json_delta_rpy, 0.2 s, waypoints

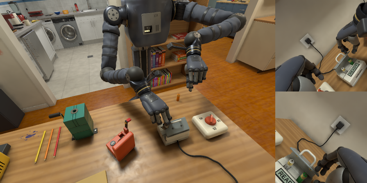R 654 -171 96, 34 9 -94, 91 24 35, 15, tips 15 32 125, 24 62 125, 7 62 126, -10 40 66, -22 39 59. L 566 -4 167, 31 -14 -94, -85 39 -34, 14, tips 15 -26 125, 15 -67 126, 7 -43 74, -10 -40 66, -21 -39 59. Camera 922 -329 513, -75 19 -63, 30 95 -7

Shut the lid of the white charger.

{"right": {"position": {"x": -6.5, "y": 0.2, "z": -9.0}, "grip": 0.15, "thumb": {"thumb_x": 0.0, "thumb_y": 0.1, "thumb_z": 0.0}, "index": {"index_x": -0.6, "index_y": -0.7, "index_z": -0.2}, "middle": {"middle_x": 0.0, "middle_y": -0.6, "middle_z": 0.0}, "ring": {"ring_x": 0.0, "ring_y": 0.1, "ring_z": 0.0}, "little": {"little_x": 0.3, "little_y": -0.1, "little_z": 0.0}}, "left": {"position": {"x": 0.0, "y": -0.1, "z": -0.1}, "thumb": {"thumb_x": -0.1, "thumb_y": -0.1, "thumb_z": 0.0}, "index": {"index_x": 0.1, "index_y": -0.3, "index_z": -0.1}, "middle": {"middle_x": -0.1, "middle_y": 0.4, "middle_z": -0.4}, "ring": {"ring_x": 0.0, "ring_y": -0.1, "ring_z": -0.3}, "little": {"little_x": -0.2, "little_y": -0.4, "little_z": -0.4}}}
